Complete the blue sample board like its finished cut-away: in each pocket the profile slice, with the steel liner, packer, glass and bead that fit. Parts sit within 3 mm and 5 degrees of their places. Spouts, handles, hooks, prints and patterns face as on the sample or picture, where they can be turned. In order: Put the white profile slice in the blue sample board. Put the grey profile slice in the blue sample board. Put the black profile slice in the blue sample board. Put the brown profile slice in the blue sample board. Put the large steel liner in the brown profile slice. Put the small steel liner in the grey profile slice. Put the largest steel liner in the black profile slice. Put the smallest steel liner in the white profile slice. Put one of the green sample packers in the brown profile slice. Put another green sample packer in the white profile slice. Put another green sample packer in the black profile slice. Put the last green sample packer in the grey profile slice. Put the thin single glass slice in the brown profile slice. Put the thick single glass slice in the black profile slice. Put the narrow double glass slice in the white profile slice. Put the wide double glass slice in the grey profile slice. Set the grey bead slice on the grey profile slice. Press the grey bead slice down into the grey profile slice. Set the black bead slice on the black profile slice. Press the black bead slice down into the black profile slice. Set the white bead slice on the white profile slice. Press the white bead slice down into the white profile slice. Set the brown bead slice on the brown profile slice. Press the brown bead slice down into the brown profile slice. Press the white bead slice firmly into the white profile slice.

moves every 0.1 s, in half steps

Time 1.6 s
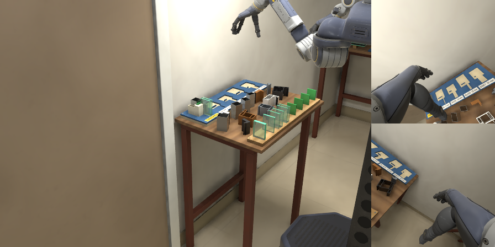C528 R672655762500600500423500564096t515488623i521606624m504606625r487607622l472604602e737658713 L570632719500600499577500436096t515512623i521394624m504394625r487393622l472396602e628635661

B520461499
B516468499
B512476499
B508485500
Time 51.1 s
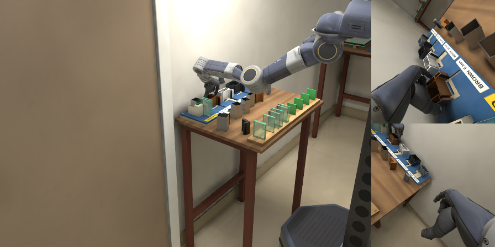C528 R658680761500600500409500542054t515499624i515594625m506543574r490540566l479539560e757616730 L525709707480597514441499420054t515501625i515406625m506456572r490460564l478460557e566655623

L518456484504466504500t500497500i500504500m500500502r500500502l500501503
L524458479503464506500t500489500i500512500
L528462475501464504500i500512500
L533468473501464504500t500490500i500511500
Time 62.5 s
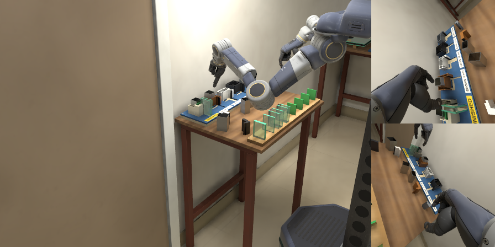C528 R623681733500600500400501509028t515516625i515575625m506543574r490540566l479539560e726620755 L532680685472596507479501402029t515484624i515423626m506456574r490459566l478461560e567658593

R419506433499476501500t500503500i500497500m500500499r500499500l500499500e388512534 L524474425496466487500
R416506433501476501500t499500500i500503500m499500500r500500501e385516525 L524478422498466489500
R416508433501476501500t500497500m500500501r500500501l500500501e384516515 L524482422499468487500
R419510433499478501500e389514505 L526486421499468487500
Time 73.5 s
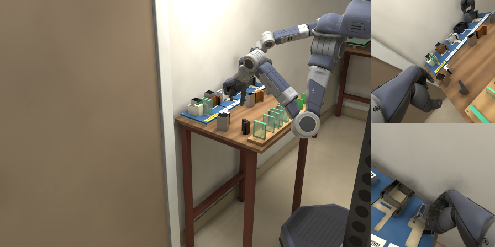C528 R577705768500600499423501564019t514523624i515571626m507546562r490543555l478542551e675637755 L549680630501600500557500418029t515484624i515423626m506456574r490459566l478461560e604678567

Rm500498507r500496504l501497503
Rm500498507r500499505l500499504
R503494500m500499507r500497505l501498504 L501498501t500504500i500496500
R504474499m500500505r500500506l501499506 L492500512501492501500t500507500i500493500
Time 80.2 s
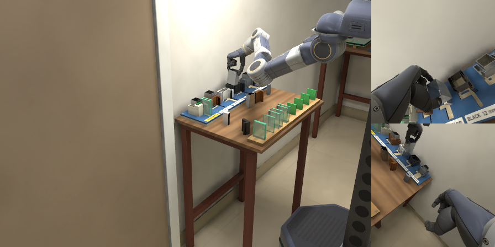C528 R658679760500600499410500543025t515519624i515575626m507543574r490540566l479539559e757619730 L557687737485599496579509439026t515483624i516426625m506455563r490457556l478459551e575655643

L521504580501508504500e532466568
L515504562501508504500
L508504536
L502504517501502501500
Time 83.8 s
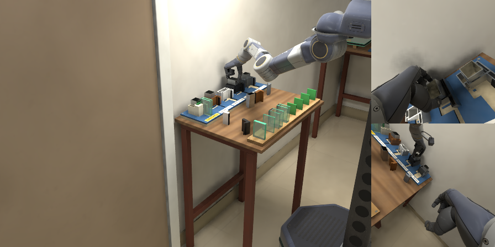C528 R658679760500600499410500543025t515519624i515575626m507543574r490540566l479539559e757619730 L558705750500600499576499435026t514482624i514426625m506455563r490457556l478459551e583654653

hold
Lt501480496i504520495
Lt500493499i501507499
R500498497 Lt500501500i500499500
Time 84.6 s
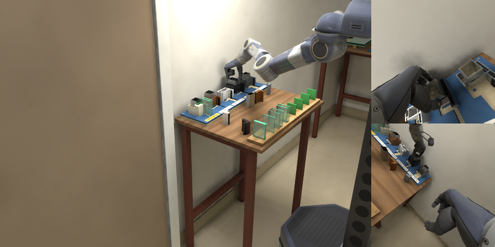C528 R658679760500600499410500543025t515519624i515575626m507543574r490540566l479539559e757619730 L558705749500600499576499435032t514486624i514422625m506455563r490457556l478459551e584654653

Lt501504500i501495500m500502507r500501504
Lm500501509r500502507l501502506
L500494497t501500500m500500506r500501504l501501503
L499476496m500499504r500499504e490488501
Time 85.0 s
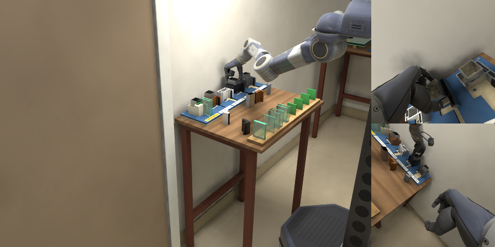C528 R658679760500600499410500543025t515519624i515575626m507543574r490540566l479539559e757619730 L558704749500600499576499435037t515490624i515418625m506457572r490459562l478461556e583654653

L502456490500502500500t500495500i500504500m500500503r500501504l500500504
L513448464500506500500t500497500m500500502
L525452435500512500500t500492500i501507500m499500500r500501501l500500502
L532468415500514500500t500498500i501503500m500499500r500500501l501500501
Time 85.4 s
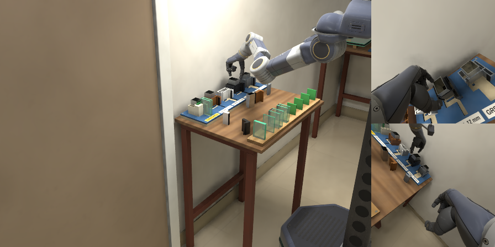C528 R658679760500600499410500543025t515519624i515575626m507543574r490540566l479539559e757619730 L560695743499600499573500432032t515486624i515422625m506457574r490460566l478461559e578655646

L535482410501514499500t499496500i500505500e479542422
L536492408501514499500t500497500i500504500m500500501e487542420
L536500406499514499500t500496500e497542422
L536508406499514499500t500499500i500501500e507544421
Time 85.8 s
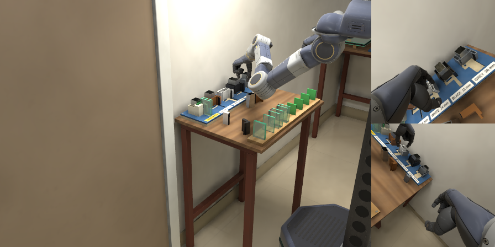C528 R658679760500600499410500543025t515519624i515575626m507543574r490540566l479539559e757619730 L568692723499600500566500425025t515482624i515427625m506456574r490460566l479461560e575665629

L536514411499514499500t501490498i501511498m500500498r500500498l500500499
L528520426499512499500t500498500i500501500m501500500r500500499l500501500
L521524446499510499500t500493499i500507499m500500499l500500499
L513522467t499503501i499495501m500500501r500500501l500500501
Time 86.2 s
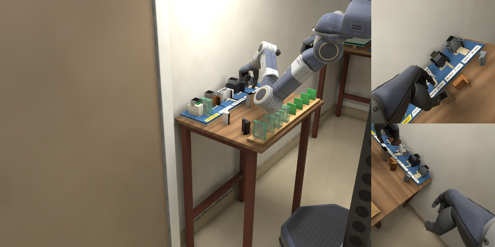C528 R658679760500600499410500543025t515519624i515575626m507543574r490540566l479539559e757619730 L574696708500600500559500419018t515477624i516431625m507457574r490460565l479461559e580674614

L505516485500504500500
L503510495
hold
L500500497
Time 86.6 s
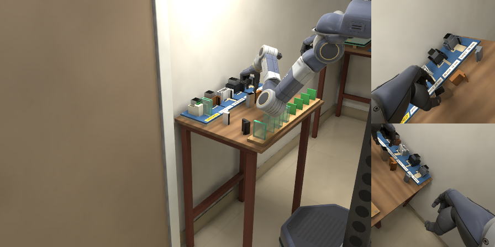C528 R658679760500600499410500543025t515519624i515575626m507543574r490540566l479539559e757619730 L575699706500600500557500418021t515479625i515428626m506456574r490460566l478461560e581676611

hold
hold
L501516499500498500500
L501534499500496500500t500498500i500501500
L501540499500496500500
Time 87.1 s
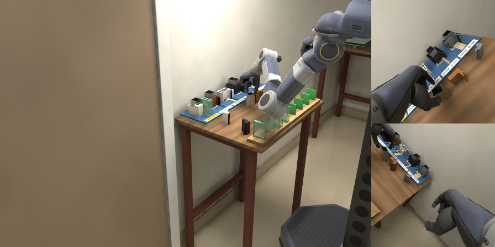C528 R658679760500600499410500543025t515519624i515575626m507543574r490540566l479539559e757619730 L575703707500600500559500419020t515478625i515428626m506456574r490460566l478461560e583677611

L500534497t500494500i500505500e509506492
L500522497t500494500i500505500
L500510497i500506500
Lt500495500i500506500
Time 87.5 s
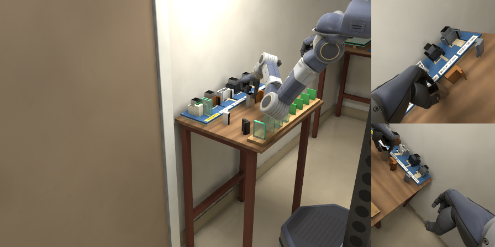C528 R658679760500600499410500543025t515519624i515575626m507543574r490540566l479539559e757619730 L575708707500600500559500419012t515472625i515433626m506456574r490460566l478461560e585678610

Lt500495500i500506500
Li500506500
Lt500496499i500505499l500500499
Lt501491497i502511497m500500497r500500497l501500498
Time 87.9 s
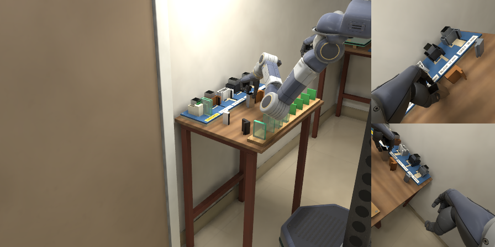C528 R658679760500600499410500543025t515519624i515575626m507543574r490540566l479539559e757619730 L575708707500600500559500419009t515471625i515436626m506456574r490460566l478461560e585678610

Lt502485495i503516494l501500497
L500496497t502484494m500500497r500500497
L499476499501496501500t501482495i502517495m500500497r500500497l501500497
L493452504503492506500i502516495m500500497r500500497
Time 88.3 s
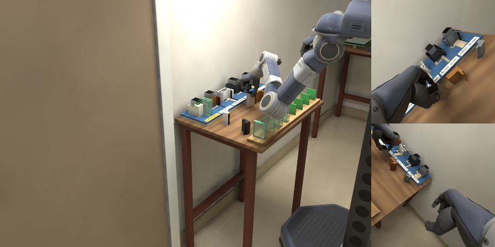C528 R658679760500600499410500543025t515519624i515575626m507543574r490540566l479539559e757619730 L575705707499600500561501421008t515470624i515437626m506456570r490460562l479461556e584678610

L478432514502490511500m500500497l501499498
L462426526504488513500t502483495i503517494m500500497r500500497l500500498
L444434537504486513500e459454550
L432450544501486513500m500500497r500499497l500500498e463450552
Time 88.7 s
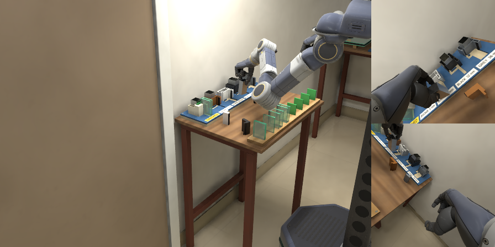C528 R658679760500600499410500543025t515519624i515575626m507543574r490540566l479539559e757619730 L564690714489599501568508427008t515470624i516437626m506456567r490460559l479461554e577671619

L425466551501486513500e473454551
L425480551502486514500m500500497r500499498l500499498e482462549
L435492542504488513500e489472539
L450502531502492511500e496480528
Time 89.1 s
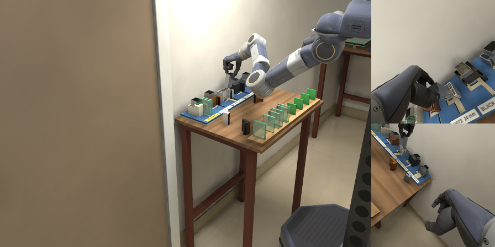C528 R658679760500600499410500543025t515519624i515575626m507543574r490540566l479539559e757619730 L549687724481598500573515434008t515470624i516437626m507456564r490459557l478460552e573662629

L469506520501494507500m500499499r500499499l500499499
L485508508
L494504500
L497502497501500501500r499499499l500499500
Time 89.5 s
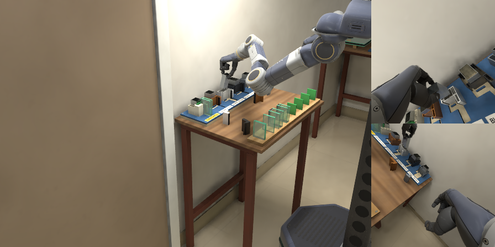C528 R658679760500600499410500543025t515519624i515575626m507543574r490540566l479539559e757619729 L546689727479598500574516435009t515470624i516437626m507455563r490458556l478459551e573660632

hold
hold
hold
L501508499500496503500
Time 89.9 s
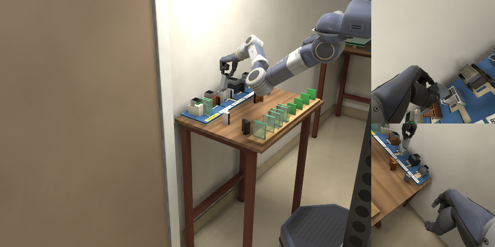C528 R658679760500600499410500543025t515519624i515575626m507543574r490540566l479539559e757619730 L546689727478598500574517435009t515470624i516437626m507455563r490458556l478458551e573661632

L503516500501494504500
L503516500500496503500
L501512499
L503504500
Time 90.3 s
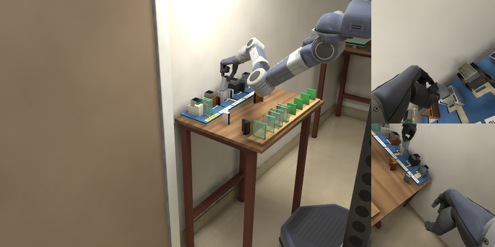C528 R658679760500600499410500543025t515519624i515575626m507543574r490540566l479539559e757619730 L546692727476597499576518437009t515470624i516437626m507455563r490458556l478458551e574662633

L504500499503500497500
L498500491512502489500
L490502482519502483500
L491500481516502488500
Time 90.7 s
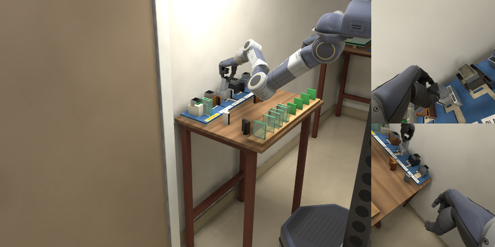C528 R658679760500600499410500543025t515519624i515575626m507543574r490540566l479539559e757619730 L545693726484598508577517438009t515470624i516437626m507455563r490458556l478458551e575664629

L498498486506500495500
L497498497495500491500
L491498505488500487500
L490500509485500484500
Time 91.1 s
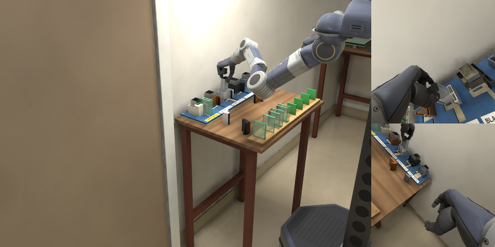C528 R658679760500600499410500543025t515519624i515575626m507543574r490540566l479539559e757619730 L544693726492600504578509438009t515470625i516437626m507455563r490458556l478458551e574663629

L488502508487500482500
L491506502492500488500
L496516498
L499530499e503504500
